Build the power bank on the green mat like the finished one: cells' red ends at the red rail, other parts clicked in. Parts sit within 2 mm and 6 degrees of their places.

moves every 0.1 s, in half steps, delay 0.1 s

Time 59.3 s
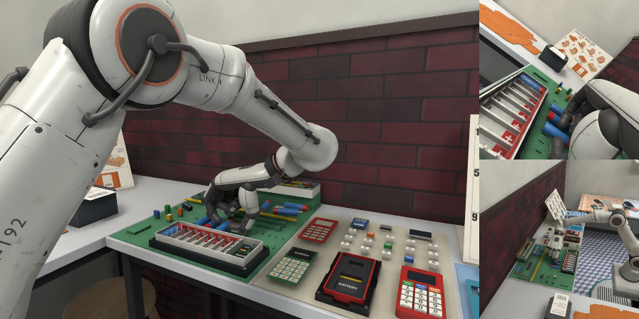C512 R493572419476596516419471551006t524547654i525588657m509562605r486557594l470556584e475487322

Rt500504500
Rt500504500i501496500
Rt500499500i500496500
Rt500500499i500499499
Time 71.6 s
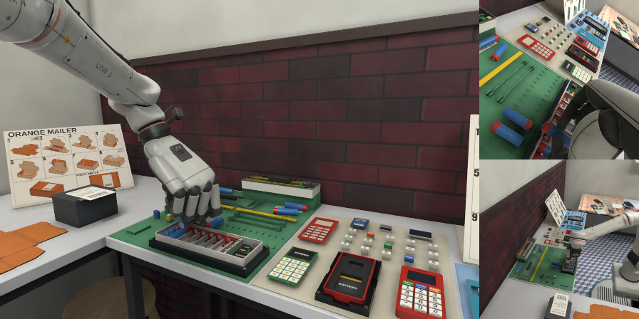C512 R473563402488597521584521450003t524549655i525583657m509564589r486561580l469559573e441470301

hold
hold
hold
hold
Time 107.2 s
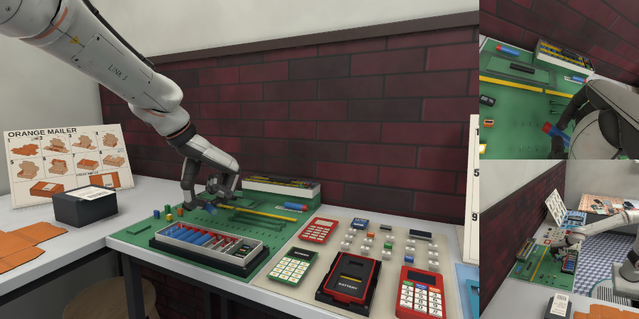C512 R484561416490599504593508537003t525549655i525582657m509564589r486561579l469559572e443469298

R507500427499576506500
R506502429499576506500
R505502430499576506500
R505502435500572504500
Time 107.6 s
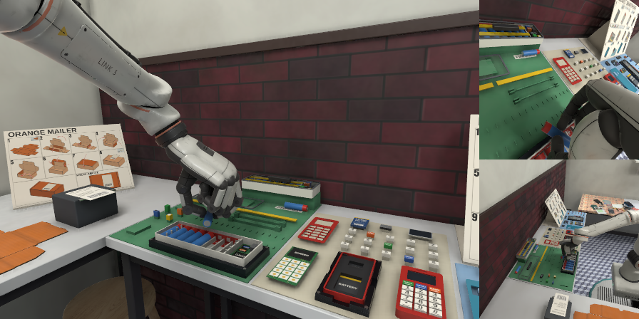C512 R485561401489599512597514481003t525549655i525583657m509564589r486561579l469559572e442469296

R502502443500562504500
R502508459500544504500
R502512473499528502500
R501510487
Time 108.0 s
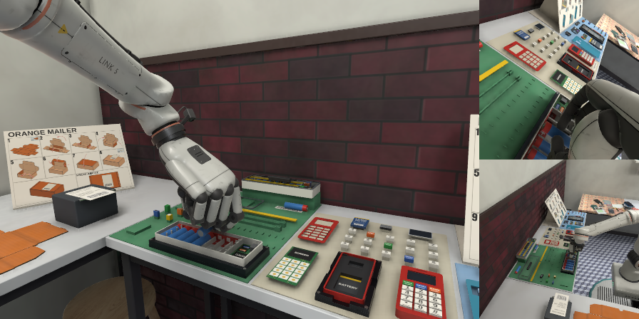C512 R486562393491598518585516450003t525549655i525583657m509564589r486561579l469559572e442469296

hold
hold
hold
R501504498499500502500
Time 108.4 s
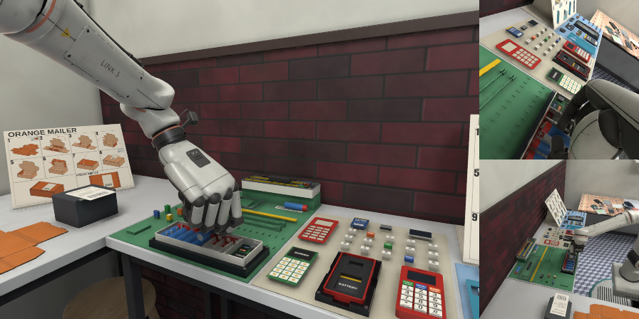C512 R486563392492598517584516448003t525549655i525583657m509564589r486561579l469559572e442469297

R500508500
R500518500
R499524497
R499518494
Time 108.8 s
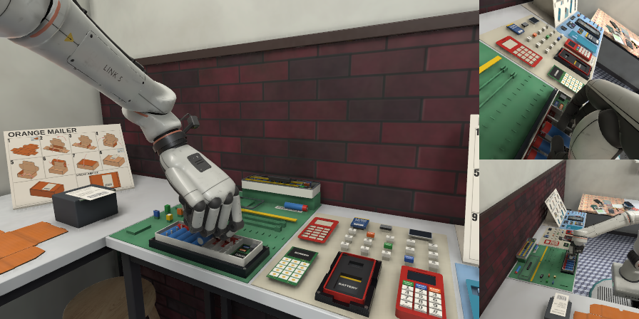C512 R486567392491598516583516447003t525549655i525583657m509564589r486561579l469559572e443469298

R497506493
R498498496499500502500
R499500497496500502500
R501502498492500505500
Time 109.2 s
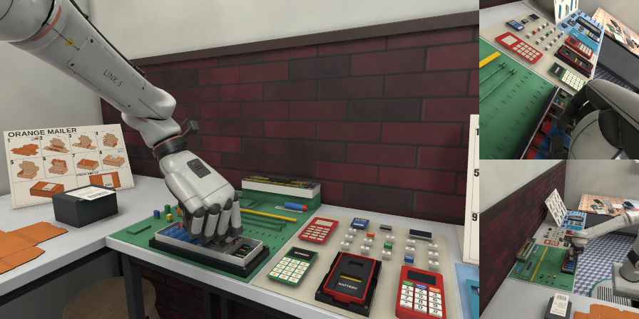C512 R485568392490598515583516447003t525549655i525583657m509564589r486561579l469559572e443469299

R501502498491500506500
R501502498
R503502499496500502500
R501504498
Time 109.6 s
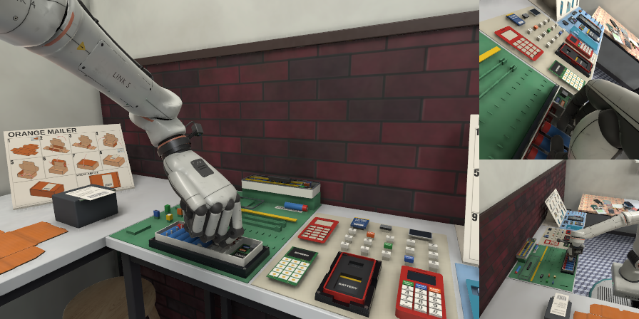C512 R485569392487599511583516446003t525549655i525583657m509564589r486561579l469559572e444470302

R501504498t500507497i501495498
Rt500502499i500498499
R500502500t500499501i500500499
Rt500498501i500501500
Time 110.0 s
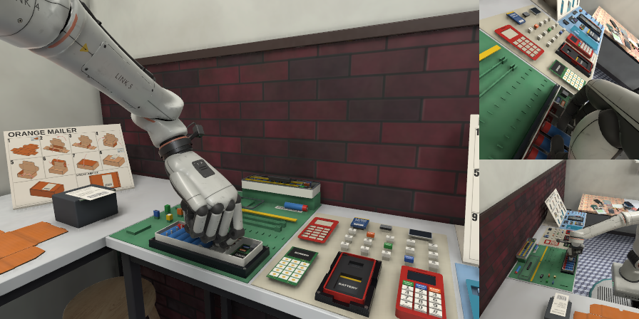C512 R486569392487599510583517446003t525549654i525583657m509564589r486561579l469559572e444470302

Ri500502500
R499502497t501497500
Rt501497501i500501500
hold
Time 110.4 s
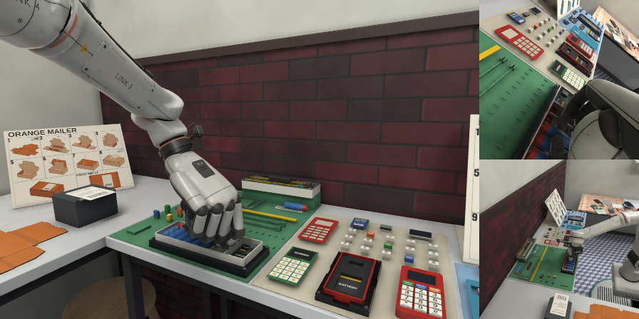C512 R486569392487599510583517447005t525548654i525585657m509564589r486561579l469559572e444470302

hold
R500488500t500493501i499505500m500500501r500500501l500500501
R505474503501502498500t499485503i498512500m500499507r501499502l499499502
R520462517503502495500t498484500i498516499m500499508r501497508l500497507
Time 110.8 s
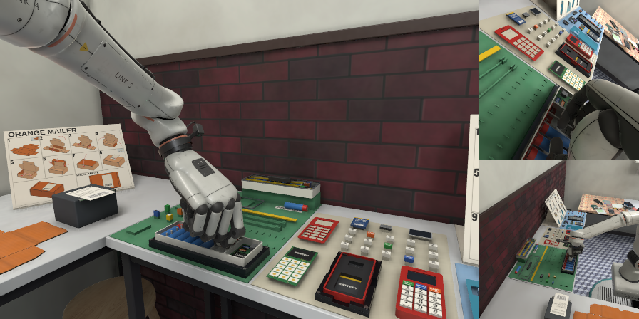C512 R486567392488599511583516446016t525540656i524591657m509564591r486561580l468559573e444470302

R534460533506500494500t496486508i497515507m500500508r500498505l501498505
R555474555508500491500t496489515i498515518m500499508r499498509l502498507
R572490570511502486500t498491518i499507518m500499507r499499507l502499506
R585502580513502482500m500499505r500499506l501499505
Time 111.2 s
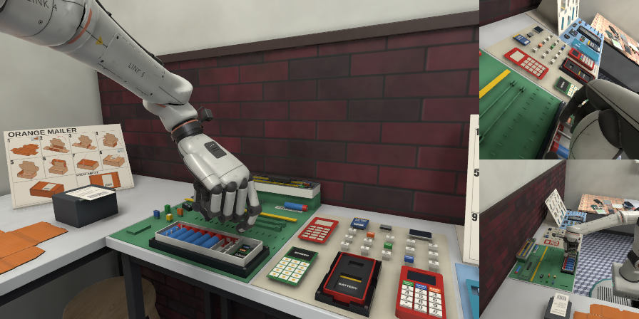C512 R495561401493599515583514446041t521524668i521610672m509563602r486558589l469556581e445471306

R589500585514502481500i500502504
R590500586516502482500i500503501
R592500587517500480500t501499500
R590502586517500480500t500499500
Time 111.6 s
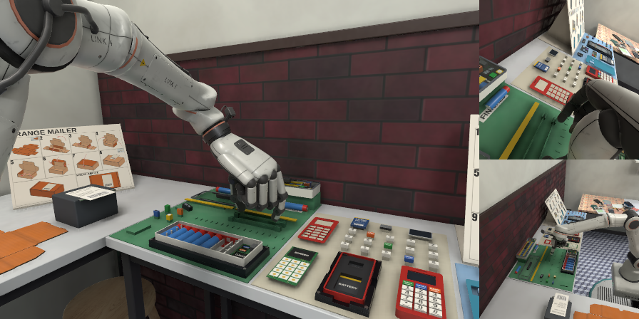C512 R515562421506597523584508446045t521521676i522613678m509562605r486557593l470555584e451478321

R589500588517500480500
R581500578516500482500
R570500566515500483500
R549504546512500488500
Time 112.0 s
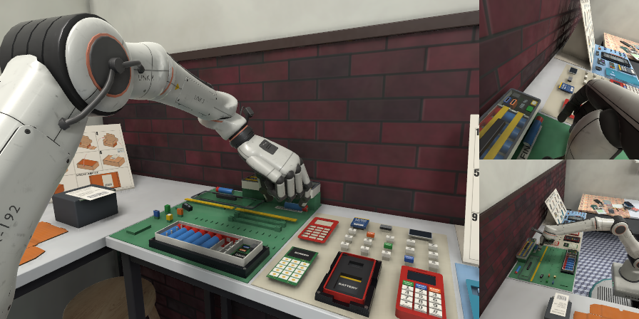C512 R534562439518593532584502446046t521520676i522613678m509562605r486557593l470555584e458488334

R530506528507500493500
R516504512
hold
hold
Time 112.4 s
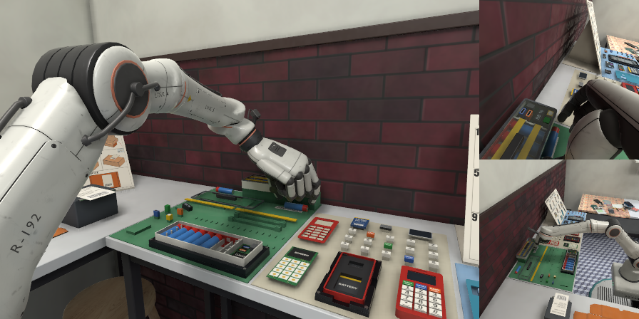C512 R540563445522591536584501446046t521520676i522613678m509562605r486557593l470555584e461494340

hold
R502502504503498499500
R505508508504498498500
R506518506
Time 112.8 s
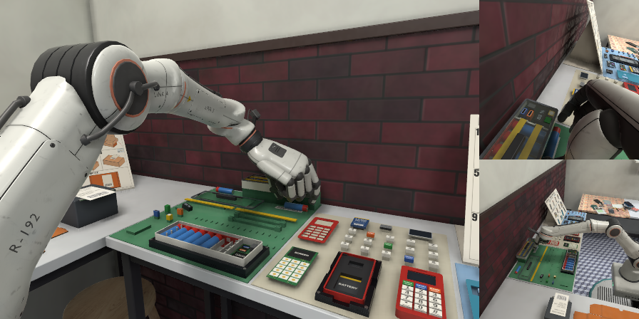C512 R541564446522590537585501447046t521520676i522613678m509562605r486557593l470555584e461494340

R502522501
R501522498
R499518497
hold
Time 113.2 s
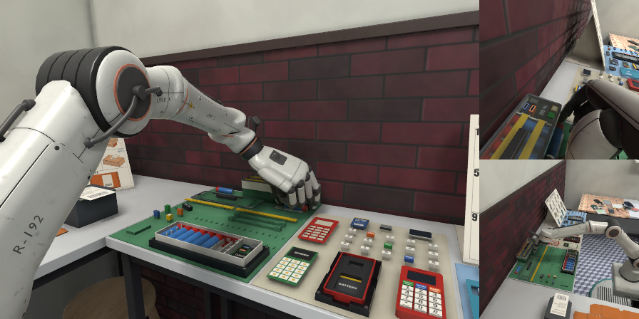C512 R541569446523590537585501447046t521520676i522613678m509562605r486557593l470555584e461495341

hold
Rt500499500
Rt500502496i500495491
Rt500504491
Ri500496491
